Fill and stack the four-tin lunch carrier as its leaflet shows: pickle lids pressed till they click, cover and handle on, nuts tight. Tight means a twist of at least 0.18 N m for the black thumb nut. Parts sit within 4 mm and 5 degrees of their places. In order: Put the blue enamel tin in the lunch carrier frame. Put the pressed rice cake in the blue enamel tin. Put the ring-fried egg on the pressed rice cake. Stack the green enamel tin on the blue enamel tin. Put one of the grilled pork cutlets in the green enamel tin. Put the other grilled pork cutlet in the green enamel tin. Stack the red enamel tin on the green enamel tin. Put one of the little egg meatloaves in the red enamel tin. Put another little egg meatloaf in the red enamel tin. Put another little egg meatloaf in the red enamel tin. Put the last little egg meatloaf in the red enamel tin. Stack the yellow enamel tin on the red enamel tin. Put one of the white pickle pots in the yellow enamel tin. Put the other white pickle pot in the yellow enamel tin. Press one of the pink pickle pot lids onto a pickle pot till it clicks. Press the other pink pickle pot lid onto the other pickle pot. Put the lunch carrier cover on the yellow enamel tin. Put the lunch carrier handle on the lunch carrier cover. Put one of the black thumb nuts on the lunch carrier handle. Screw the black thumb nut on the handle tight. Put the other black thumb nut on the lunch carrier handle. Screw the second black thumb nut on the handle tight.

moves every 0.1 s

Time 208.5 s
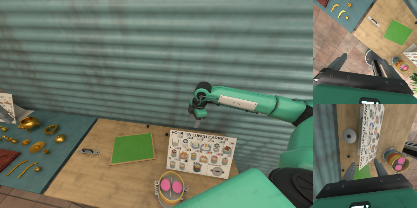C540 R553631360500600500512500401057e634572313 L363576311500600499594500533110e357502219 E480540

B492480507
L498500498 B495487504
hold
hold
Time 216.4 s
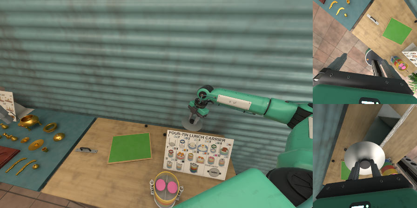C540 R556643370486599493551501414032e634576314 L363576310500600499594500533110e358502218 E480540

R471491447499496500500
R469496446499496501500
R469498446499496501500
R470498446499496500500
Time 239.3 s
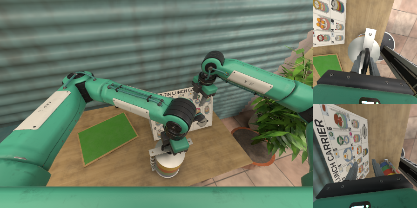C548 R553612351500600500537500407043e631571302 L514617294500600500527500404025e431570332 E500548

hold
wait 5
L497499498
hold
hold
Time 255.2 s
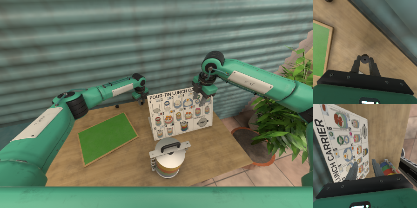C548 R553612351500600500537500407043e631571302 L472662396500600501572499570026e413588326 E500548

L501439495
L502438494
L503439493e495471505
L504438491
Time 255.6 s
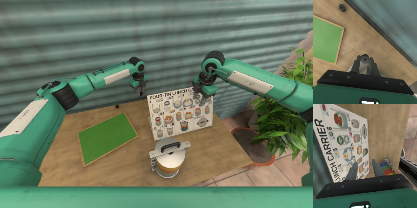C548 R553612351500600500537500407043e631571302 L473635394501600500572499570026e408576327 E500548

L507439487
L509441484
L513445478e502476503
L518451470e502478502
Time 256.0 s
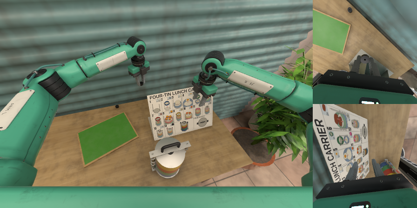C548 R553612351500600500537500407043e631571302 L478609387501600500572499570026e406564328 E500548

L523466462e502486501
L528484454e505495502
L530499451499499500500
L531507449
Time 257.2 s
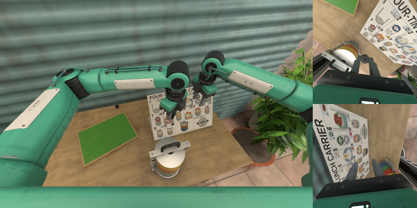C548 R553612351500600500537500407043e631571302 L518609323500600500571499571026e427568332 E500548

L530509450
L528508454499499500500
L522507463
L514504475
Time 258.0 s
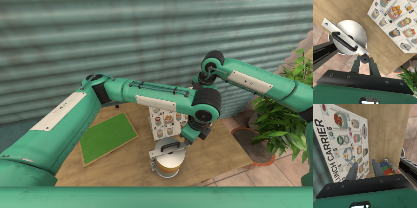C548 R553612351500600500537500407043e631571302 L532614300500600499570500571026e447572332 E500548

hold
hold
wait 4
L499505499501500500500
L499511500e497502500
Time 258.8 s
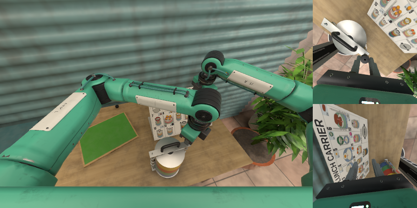C548 R553612351500600500537500407043e631571302 L532615300500600500570500571026e447572332 E500548

L498511499
L498508499
L499505499
hold
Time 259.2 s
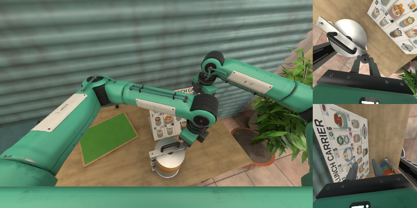C548 R553612351500600500537500407043e631571302 L532619300500600500570500571026e446574332 E500548

hold
hold
hold
L499501500501510500500
L499501500501529500500
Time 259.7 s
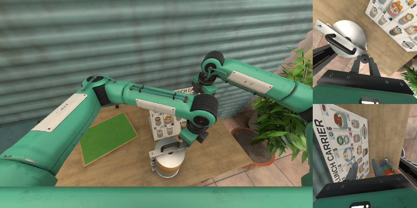C548 R553612351500600500537500407043e631571302 L532619300500600500578499562026e446574332 E500548

L498501500501542501500
L498501500501545501500
L499500500500545501500
L499500500500546501500
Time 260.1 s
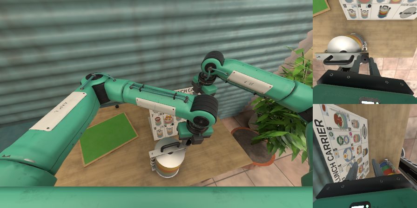C548 R553612351500600500537500407043e631571302 L532620300500600500600500499026e446572332 E500548

L499500501501546500500
L499500501501545500500
L499500501501545500500
L499501501501546500500
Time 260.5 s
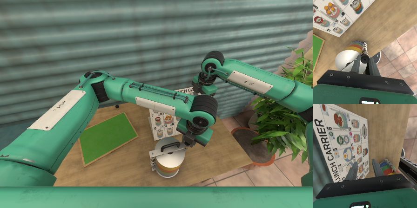C548 R553612351500600500537500407043e631571302 L532620300500600500576500435026e446570332 E500548

L500500501501545500500
L500499501501546501500
L500500500501546501500
L500501500501546500500
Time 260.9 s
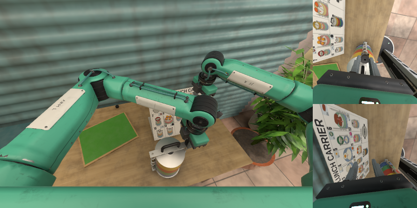C548 R553612351500600500537500407043e631571302 L532620300500600500517500401026e446568332 E500548

L500502500501545500500
L500501500501545500500
L500501500501546500500
L500501499501546500500
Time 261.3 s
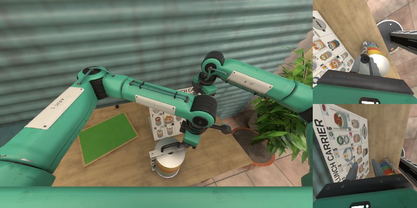C548 R553612351500600500537500407043e631571302 L532620300500600500450500413026e446566333 E500548

L500501499501545500500
L500501499501546500500
L500501499501546500500
L500501499501546500500
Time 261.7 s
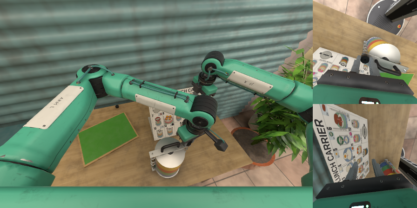C548 R553612351500600500537500407043e631571302 L532620300500600501406500466026e446564333 E500548

L499501498500546501500
L499501498500546501500
L499501498500545501500
L499501498501545501500
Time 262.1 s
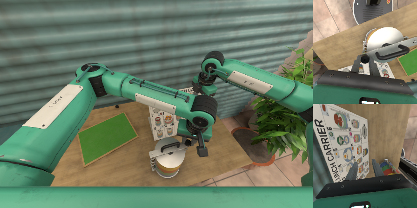C548 R553612351500600500537500407043e631571302 L532621300500600500406500533026e446563333 E500548

L498501498501546501500
L498501498500546501500
L498501498500546501500
L498501499501545501500
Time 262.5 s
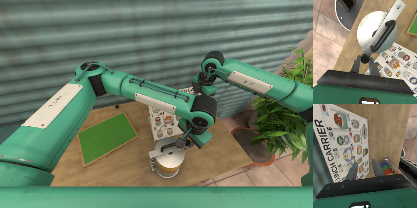C548 R553612351500600500537500407043e631571302 L532621300501600500449500586026e446562333 E500548

L498501499501546501500
L498501499501546501500
L497501499501539501500
L497501500501521501500
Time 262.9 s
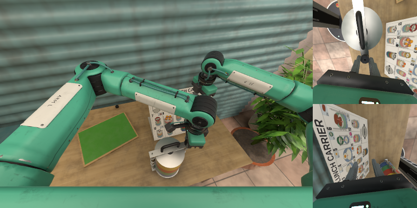C548 R553612351500600500537500407043e631571302 L532621300501600500506500600026e445561333 E500548

hold
hold
L498498499
hold
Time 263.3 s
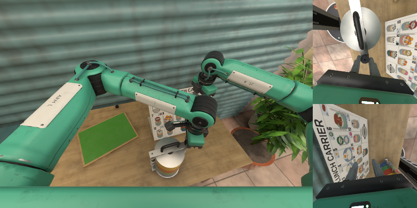C548 R553612351500600500537500407043e631571302 L532621300501600500508500600026e446561333 E500548

L498497499
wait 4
L498498499
L498499499500500500500
hold
hold
L498498499499500501510
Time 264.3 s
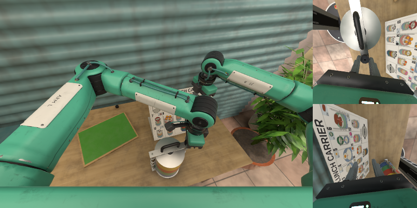C548 R553612351500600500537500407043e631571302 L532621300501600500508500600026e446561333 E500548

L498496499499499501509
L498495499500492501500
L499496499500482500500
L500497499500467500500
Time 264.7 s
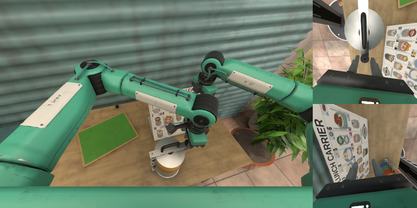C548 R553612351500600500537500407043e631571302 L532619300500600500488500599035e446560333 E500548

L500498499500454500500
L499499499500448500500
L498500499501446500500e500500500
L499499499501446500500
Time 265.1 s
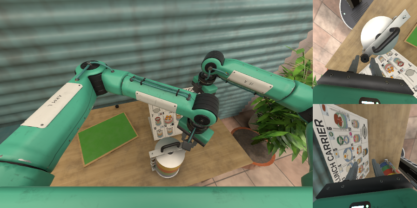C548 R553612351500600500537500407043e631570302 L532619300499600500420500560035e446561333 E500548

L499499499500446499500
L499499499500447499500
L499499499500447500500
L499499498500447500500
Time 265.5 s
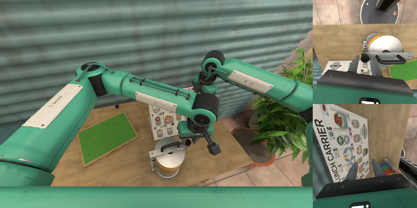C548 R553612351500600500537500407043e631571302 L532618300500600500402500483035e446562333 E500548

L499500498500446500500
L499499499500446500500
L499499499500447500500e499501500
L499499499501447500500
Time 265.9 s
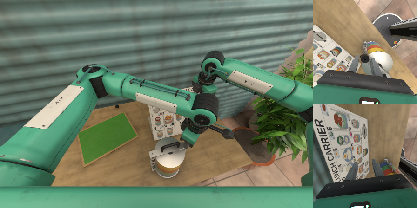C548 R553612351500600500537500407043e631571302 L532619300500600500446499416035e446564332 E500548

L499500499501446500500
L499500499500446500500
L499499499500447499500
L499499499500447499500
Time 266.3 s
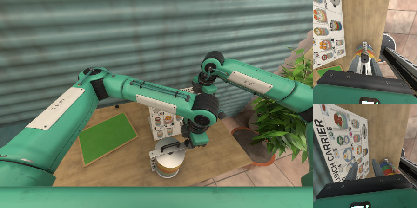C548 R553612351500600500537500407043e631571302 L532619300500600500525500403035e446566332 E500548

L499499499500446500500e499503500
L499499499500446500500
L499499499500446500500
L499499499500447500500
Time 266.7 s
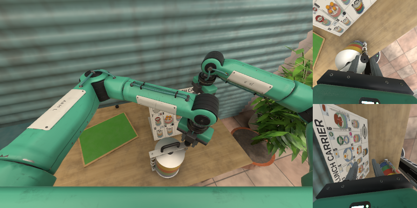C548 R553613351500600500537500407043e631571302 L532619300499600499588500453035e446569332 E500548

L499499499501447499500
L499500498501447499500
L498500498500446500500e498504500
L499499499500446500500
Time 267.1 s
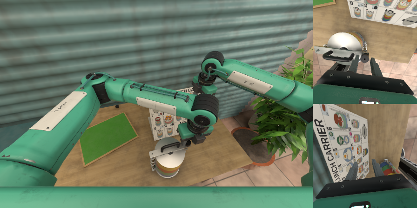C548 R553612351500600500537500407043e631571302 L532619300499600500594501533035e446571332 E500548

L499499499500449499500
L499502499500461499500
L499504499500476500500
L499503499500489500500
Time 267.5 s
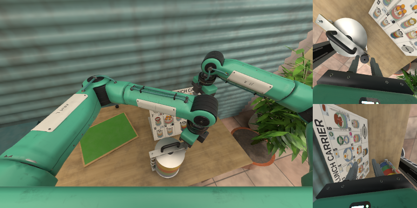C548 R553612351500600500537500407043e631571302 L532620300500600499566501575035e446574331 E500548

hold
L499499499501500500500
L499499499501500500479
hold
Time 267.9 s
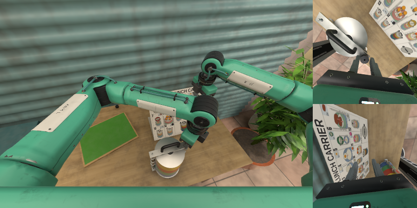C548 R553612351500600500537500407043e631571302 L532621300499600500565500576026e446574331 E500548

hold
hold
L499499500500504500500
L499499499500522500500
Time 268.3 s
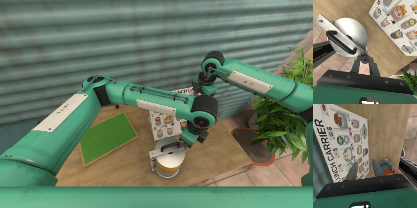C548 R553612351500600500537500407043e631571302 L532621300499600500571500571026e446574331 E500548

L499499499500542500500
L499499500500551500500
L500499500500553500500
L500499500500553500500
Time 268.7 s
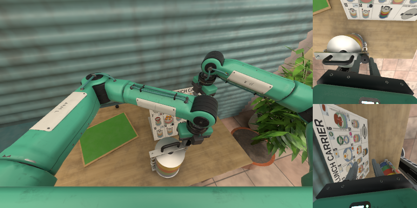C548 R553612351500600500537500407043e631571302 L532621300500600500600500501026e446572332 E500548

L500499500500552500500
L500499500500553500500e500490501
L500499500500553500500
L500499500500553500500
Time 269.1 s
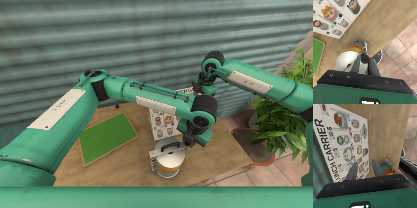C548 R553612351500600500537500407043e631571302 L532621300500600499570500429026e446568332 E500548

L500499500500553500500
L500499499500553500500
L500499499500552500500
L500499499500553500500
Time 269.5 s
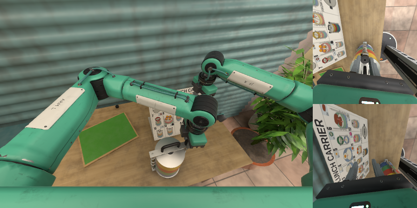C548 R553612351500600500537500407043e631571302 L532621300499600499496499400026e446566332 E500548

L500499499500553500500
L500499499500552500500e501494500
L500499499500553500500
L500499499500553500500
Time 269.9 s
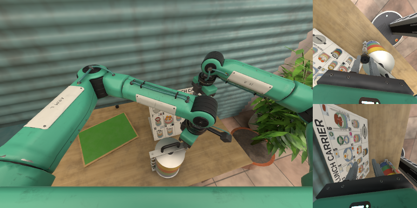C548 R553613351500600500537500407043e631571302 L532621300500600500425500434026e446564333 E500548

L500499499500553500500
L500499499500553500500
L500499499500553500500
L500499499500552500500
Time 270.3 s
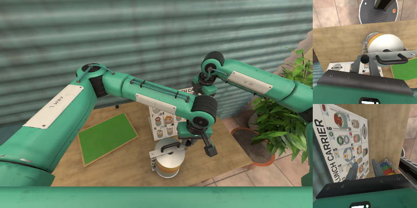C548 R553613351500600500537500407043e631571302 L532621300500600500400500509026e446563333 E500548

L500499499500553500500
L500499499500553501500e502495500
L500499499500553500500
L499499499500552500500
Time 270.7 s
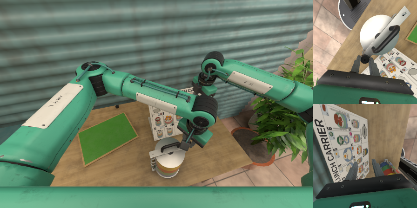C548 R553613351500600500537500407043e631571302 L532621300499600499438500578026e446562333 E500548

L499499499500552500500
L499499499500553500500
L499499499500549500500
L499499499500530500500
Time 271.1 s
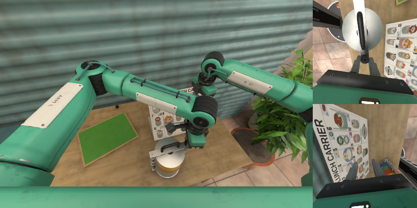C548 R553613351500600500537500407043e631571302 L532621300500600500507500600026e446561333 E500548

L499499499500511500500
Le500498500
hold
hold
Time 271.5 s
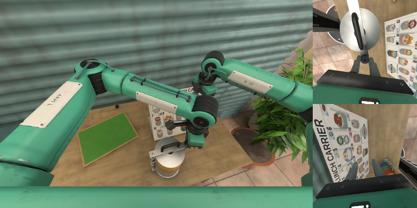C548 R553612351500600500537500407043e631571302 L532620300500600500511500599026e447559333 E500548

L499498499500500500510
L500496499500498499509
L499496499499491499500
L499496499499482500500
